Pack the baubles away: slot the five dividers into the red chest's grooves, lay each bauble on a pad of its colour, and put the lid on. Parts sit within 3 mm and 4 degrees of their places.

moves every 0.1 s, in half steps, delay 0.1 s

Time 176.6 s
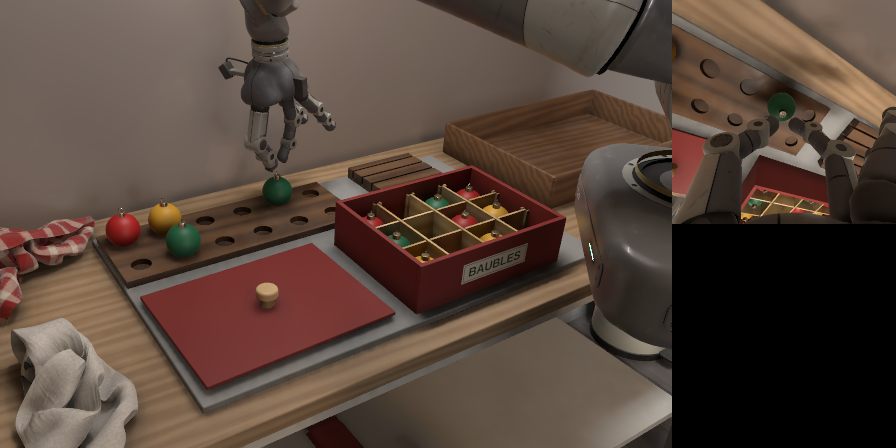C529 R479627535505600507553492584012t500481676i530624657m500517678r470625657e507522444

hold
R500510500t500498500m500502500
R498522502e495518503
R498528502e495520505
R498526502e497518505
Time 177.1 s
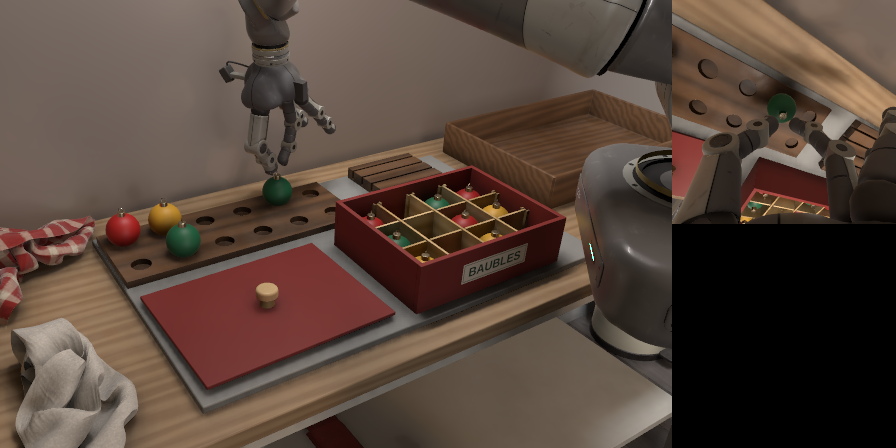C529 R479629535504600507553492584014t500480676i530624657m500518679r470625657e506524444

R500520502e497516503
R500512500
hold
hold
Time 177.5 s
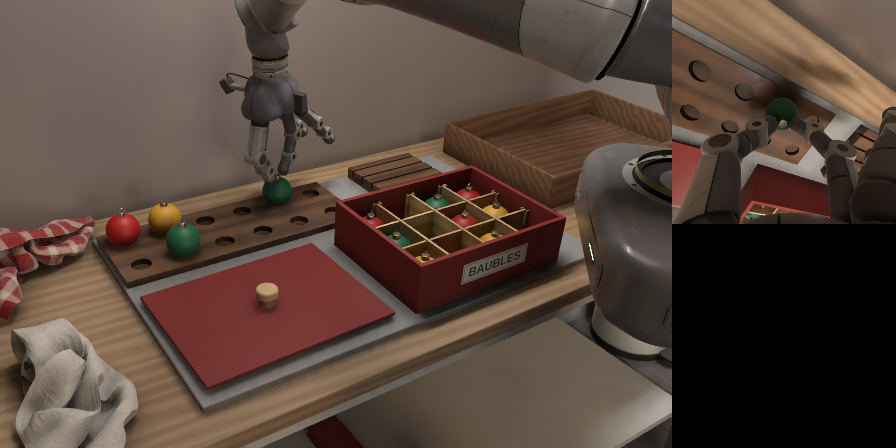C529 R478634536504600507553492584016t500479676i530624657m500518679r470625657e506527445

R500500500
hold
Rt500505500m500495500
Rt500502499i500499501m500496498r500498502
Rt500502499i500496503r500496504
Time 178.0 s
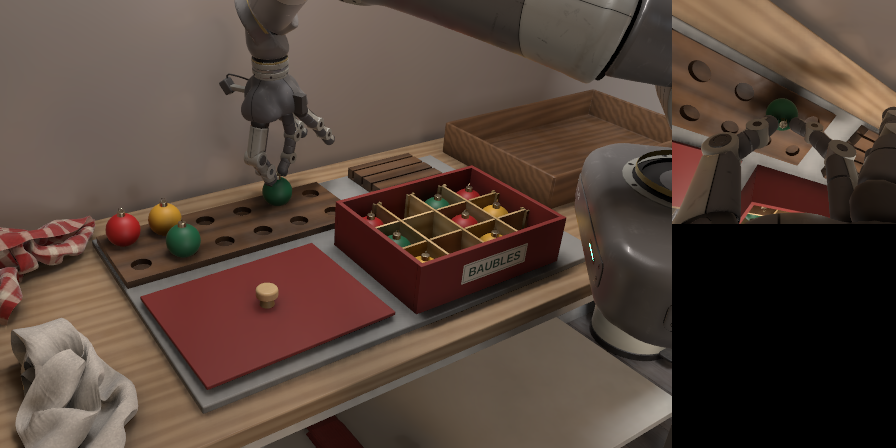C529 R478634536504600507553492584013t500481676i530624657m500517679r470625657e506527445

Rt500502499i500495504m500497499r500494505
Ri500495504
Ri500496503r500498501
Rr500498502
hold
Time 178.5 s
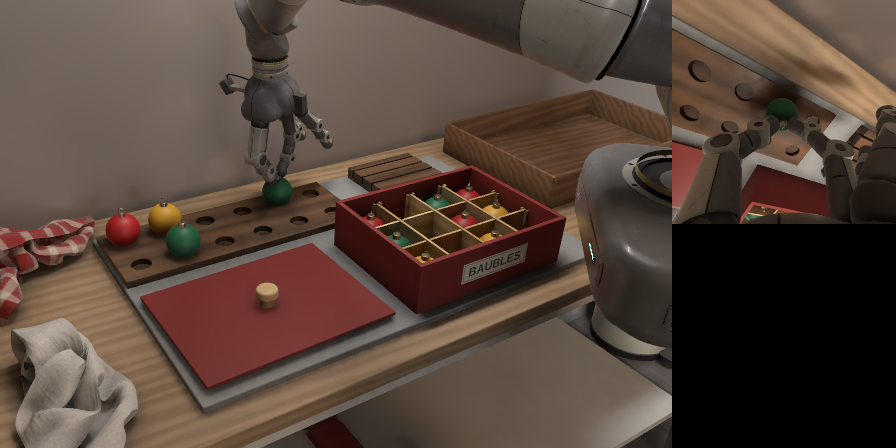C529 R478634536504600507553492584009t500482675i530619662m500514678r470618662e506527445

Ri500499501
Rt500502500i500499501m500497499r500501499
Rt500503500i500497502m500496499r500501499
Rt500503499i500495503r500499500
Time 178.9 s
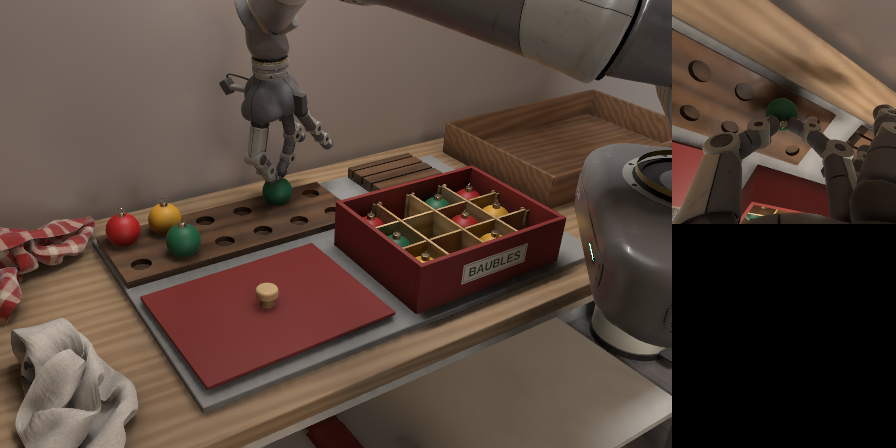C529 R478634536504600507553492584009t500482676i530617663m500514678r470618663e506527445

R500498500i500495504
Rt500503499i500496503m500496498r500501499
R500498500
R500496500r500504497
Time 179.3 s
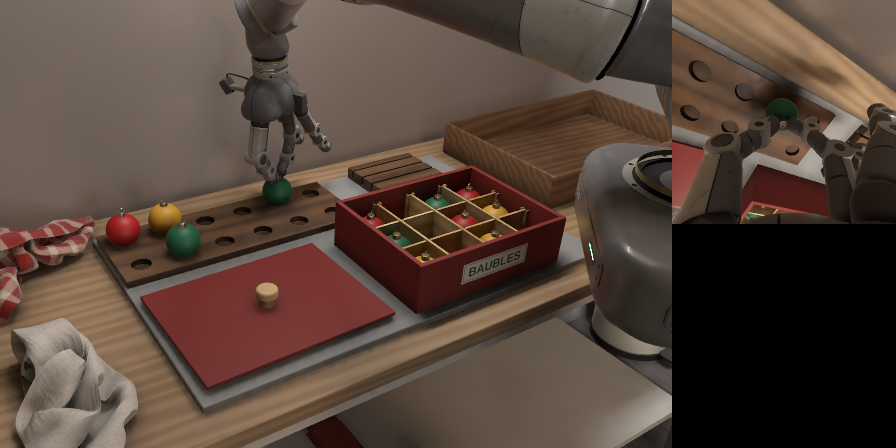C529 R478634536504600507553492584008t500483676i530611667m500514678r470612667e506527445

R500494500
hold
R500498500
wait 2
R505486497
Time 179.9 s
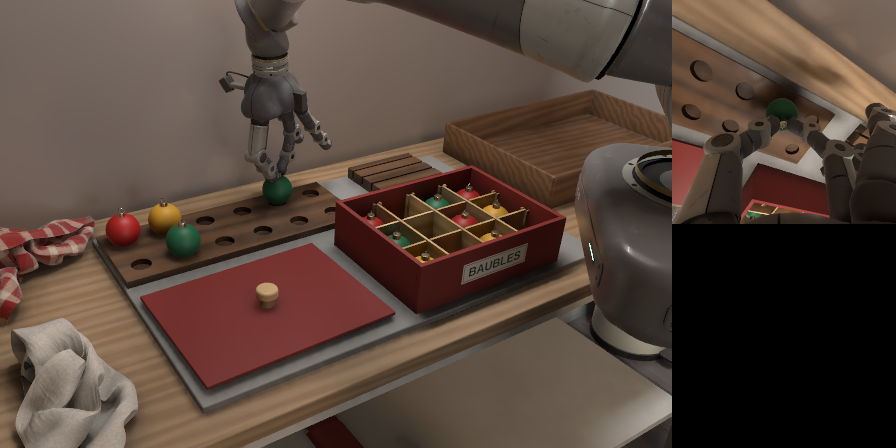C529 R478633536504600507553492584008t500483676i530610668m500514677r470614666e506527445

R513470493
R527448484
R543432474
R559426462
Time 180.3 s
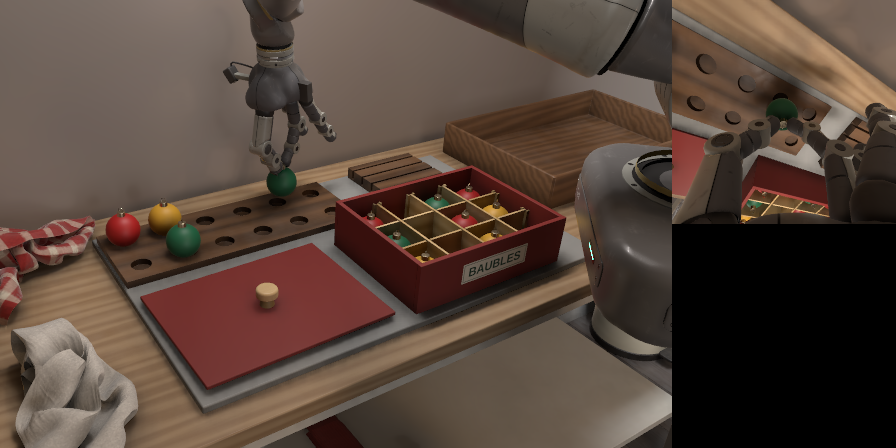C529 R481627534504600507553492584008t500483676i530610668m500514677r470614666e507521442

R572434455
R581450451
R586466445e526438451
R589482443e524448453
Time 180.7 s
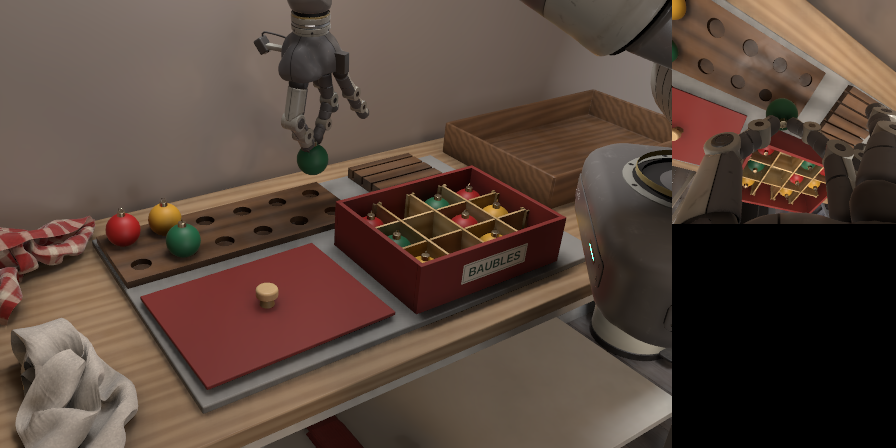C529 R497613525503600508553492584008t500483676i530610668m500514677r470614666e512503431

R591494442
R592500444
R594502444
R591504442
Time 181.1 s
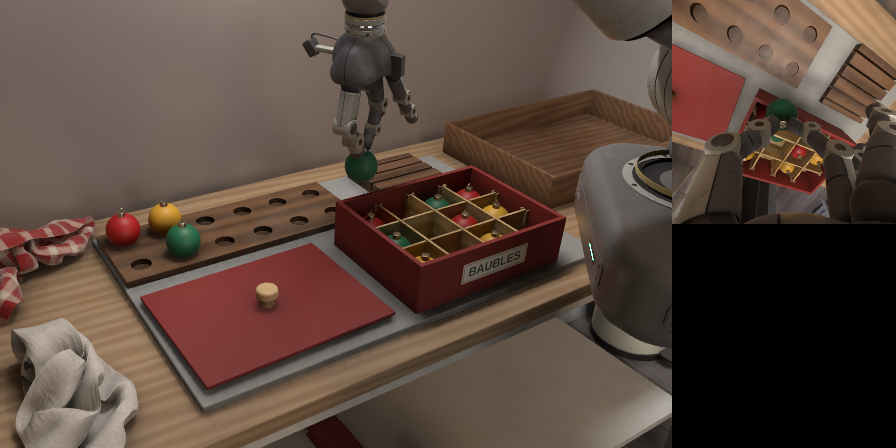C529 R517610512503600508553492584008t500483676i530610668m500514677r470614666e519491422

R588506445
R575514452500500498500e523476484
R561522461
R541520474
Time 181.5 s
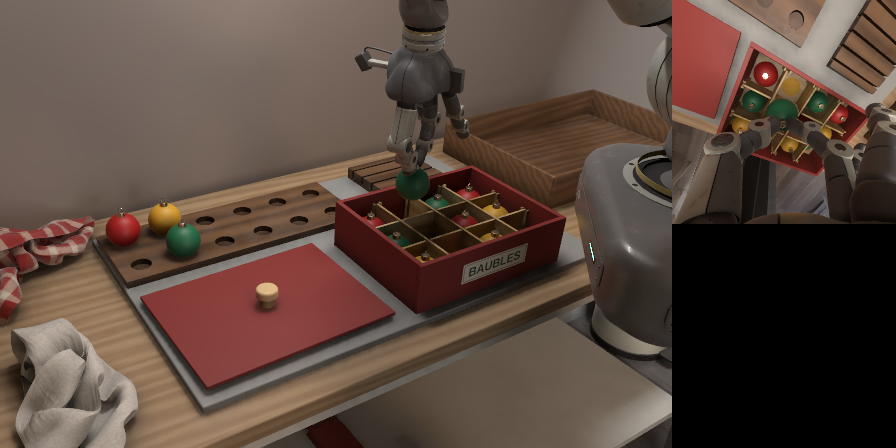C529 R536612500503600507553492585008t500483676i530610668m500514677r470614666e526482418

R525512486
R513506493
hold
R500500500500500498500
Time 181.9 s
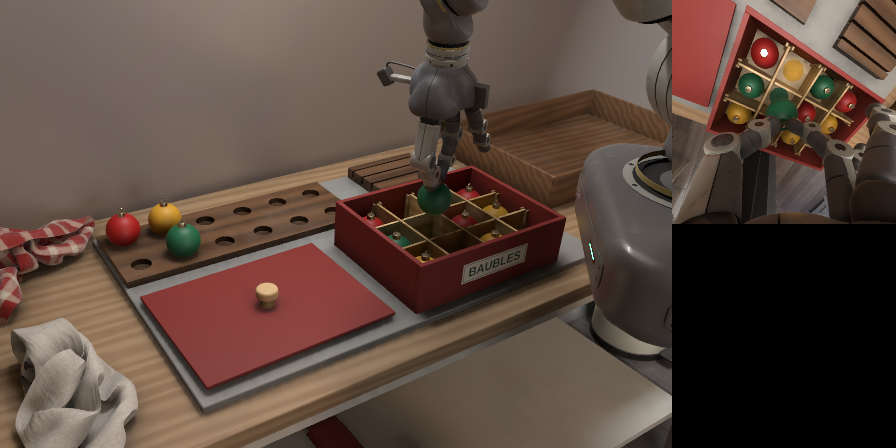C529 R542615496504600507553492585008t500483676i530610668m500514677r470614666e528480418

hold
R500502500
R500516500
R500532502
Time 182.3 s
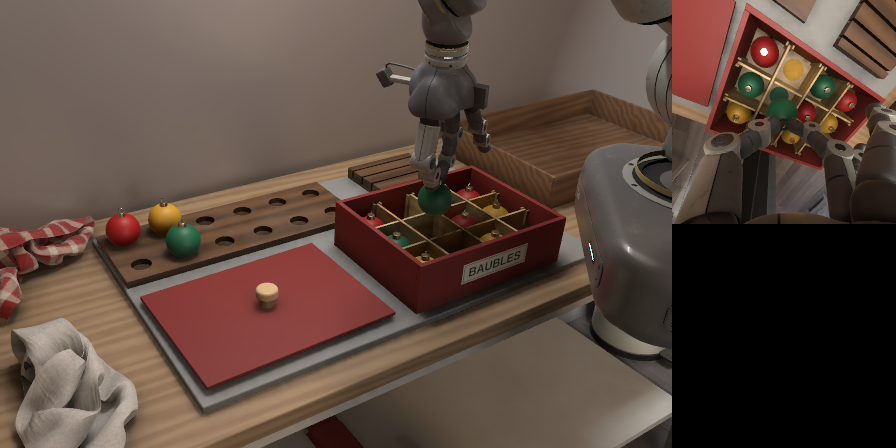C529 R542615496505600507553491585008t500483676i530610668m500514677r470614666e528481418

R500552502
R500564500
R500560500
R500548500
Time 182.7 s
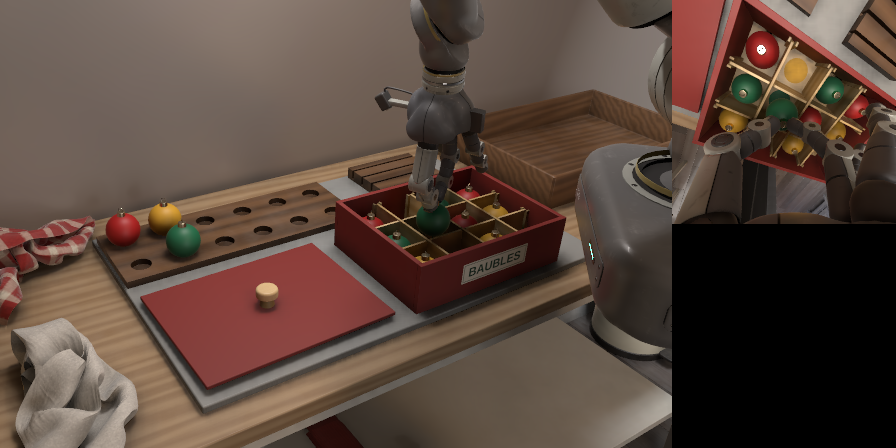C529 R542626496505600507553491585008t500483676i530610668m500514677r470614666e523486425

R500532500
R500520500
R500508498
hold
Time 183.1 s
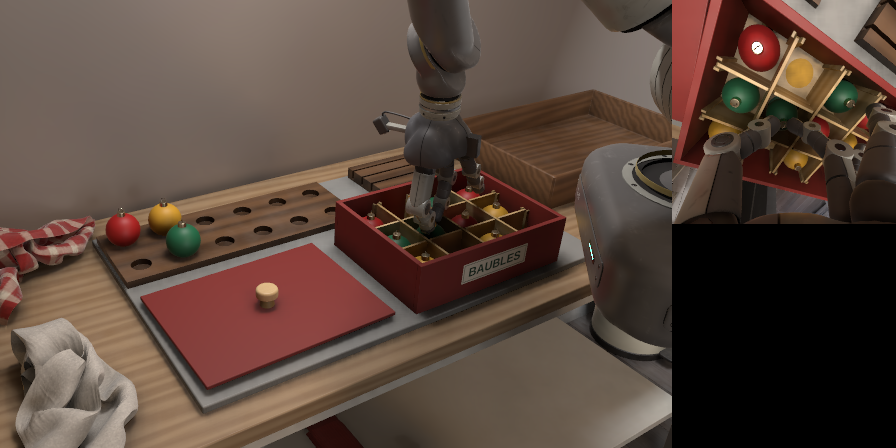C529 R542634496505600507553491585008t500483676i530610668m500514677r470614666e520490430

hold
hold
Rt500501500m500498500r500501499
Rt500499500m500499500r500501500
R500498500m500501500
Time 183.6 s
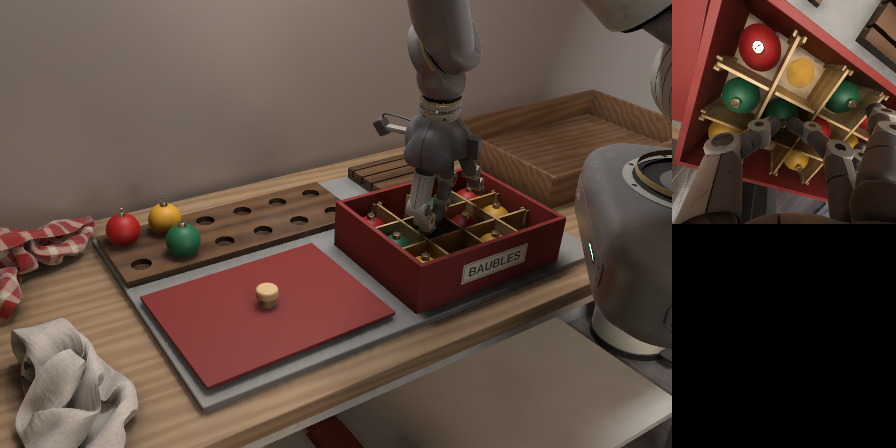C529 R542634496505600507553491585008t500483676i530610668m500514678r470613667e520490430

R500496500r500501499
R500486500r500500501
R500474500i500501499
R486460501i500507495m500501500r500505496
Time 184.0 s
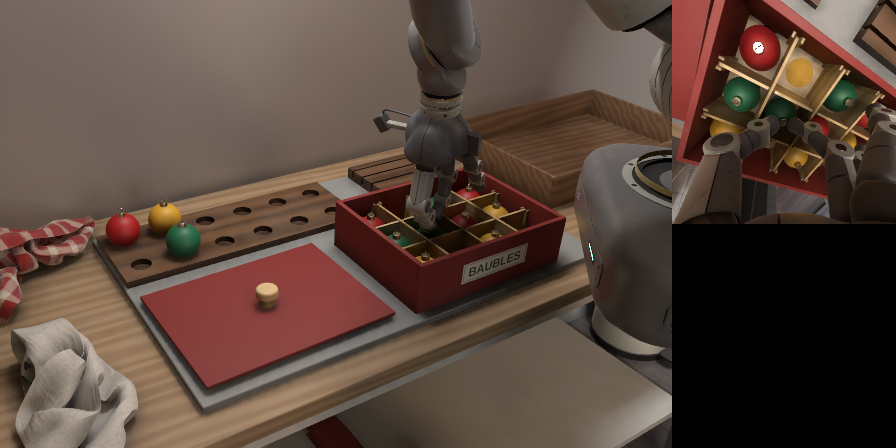C529 R542632496505600507553491585010t500482676i530610668m500515677r470614666e521489429

R462448505t500499500i500511492r500506495e504488454
R434454507500502500500i500510492m500502500r500510492e490502449
R410474508500504500500i500508494r500509492e476522458
R396490512500504500500i500505496m500501501r500509492e468536468
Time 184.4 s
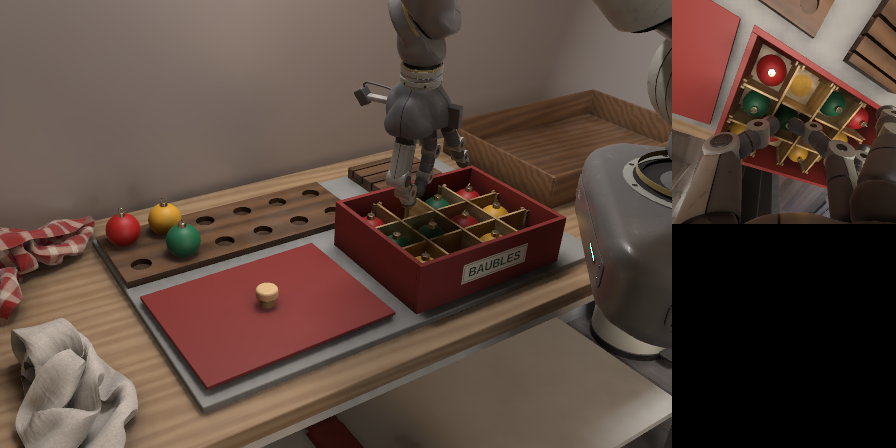C529 R532622497504600507554491584011t500481676i530620660m500516677r470617664e522487420

R392498512r500505496e466542477
R392500511500504500500r500505496
R392500511i500502498r500505496
R392502511498502502500
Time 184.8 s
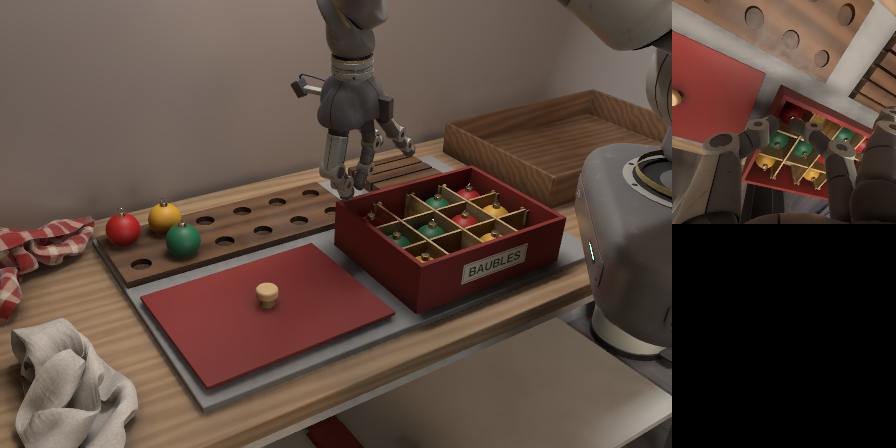C529 R507622500506600507556491582013t500481676i530622659m500517678r470622659e514496414

R392502512498504502500
R393500514500504502500
R392500512500502502500
R394500510500502502500e476552512
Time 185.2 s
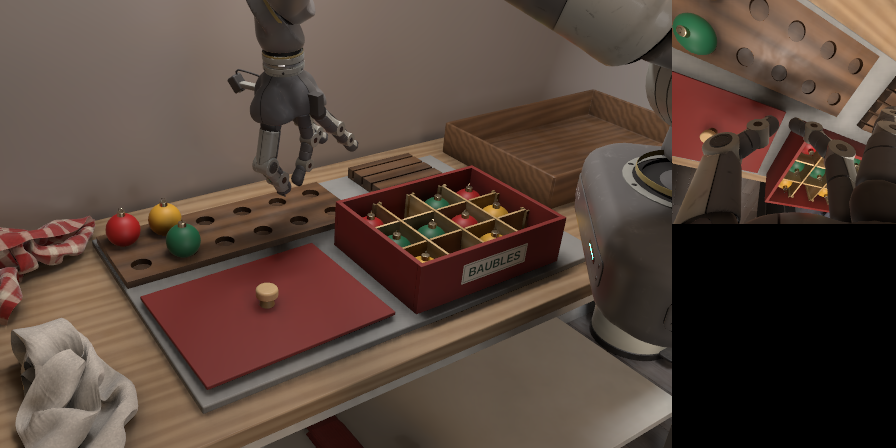C529 R483622503506600506558492581013t500481676i530623659m500517678r470624657e508506415

R394500512500504502500
R392500511500504502500
R392500512
R396502512500502502500
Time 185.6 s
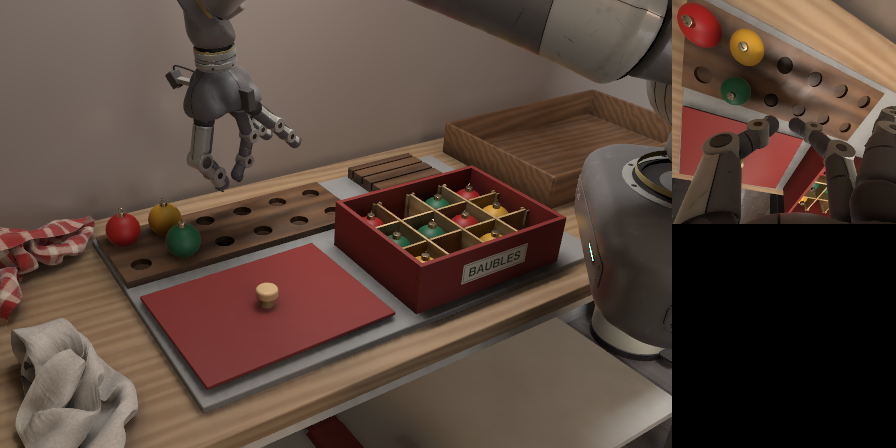C529 R459622505506600506560491579013t500481676i530623659m500517678r470625657e503518419

R400504513500504502500
R412510510
R432518509499502504500
R457522508
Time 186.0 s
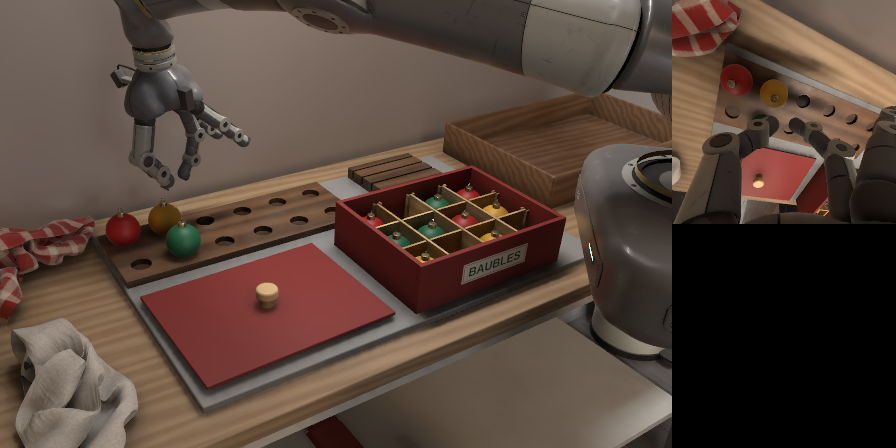C529 R438624507507600506562491578013t500481676i530623659m500517678r470625657e501532431

R479520505
R492514502
hold
hold
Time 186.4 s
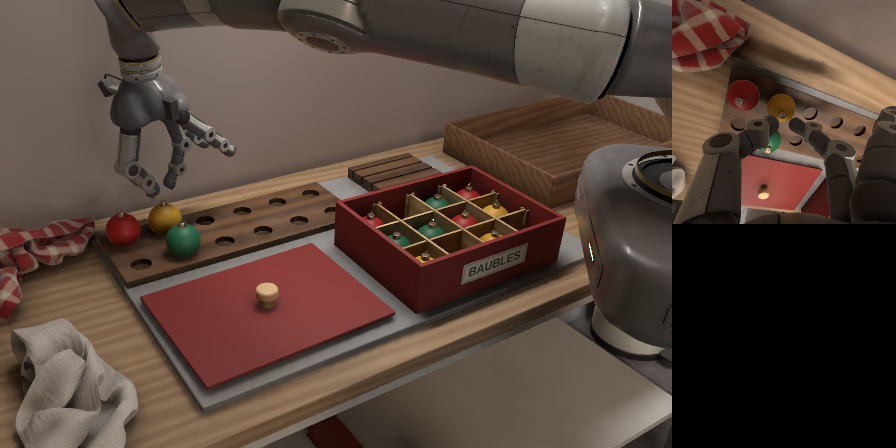C529 R434628507505600506563492578013t500481676i530623659m500517678r470625657e501539437

hold
hold
R500510500t500498500m500502500
R502520500
